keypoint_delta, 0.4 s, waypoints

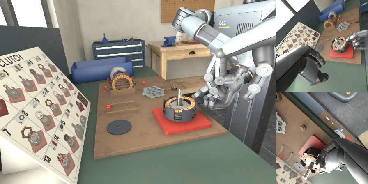R 184 230 468, -97 12 -21, 10 99 10, 0, tips 25 40 123, 24 55 123, 6 35 76, -12 33 68. L 182 126 281, 1 100 -1, 82 -1 -57, 26, tips 16 -26 124, 25 -68 125, 6 -68 125, -13 -40 66. Base. Camera 310, -2 38 92, 100 6 0

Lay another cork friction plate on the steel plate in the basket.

R501500500499493499500507500t500488500i501511499m500500500r500500500 L500500500497500503504500498t500500500i500500500m500500500r500500499 B500500500
